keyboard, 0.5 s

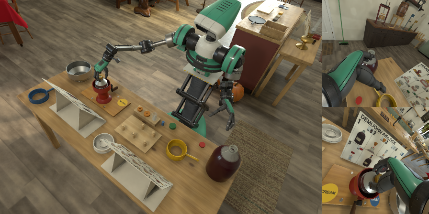R -332 942 1084, -1 100 1, -75 0 -66, 35, tips 17 22 124, 24 72 125, 6 72 125, -10 41 66, -21 39 59. L 402 843 671, -59 59 -55, -68 0 73, 96, tips 15 12 123, 21 -106 124, 4 -106 125, -13 -107 122, -28 -104 102. Base. Camera 1182, 7 74 67, 100 -9 0

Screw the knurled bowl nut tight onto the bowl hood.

R> a41 w30 x1 thumb -4 -4 0 middle 0 -2 -1 B 1 0 0.0
